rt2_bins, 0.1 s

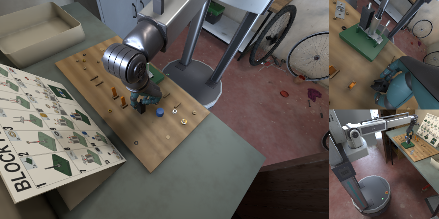R 792 48 869, 29 -5 -96, -94 18 -30, 37, tips 15 22 122, 24 73 123, 6 73 123, -9 31 79, -18 32 70. Base. Camera 1005 237 1325, -46 -21 -86, -57 82 11

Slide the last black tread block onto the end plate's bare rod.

0 128 128 128 128 128 128 158 128 130 128 128 126 128 128 126 128 128 128 128 128 128 128 128 128 128
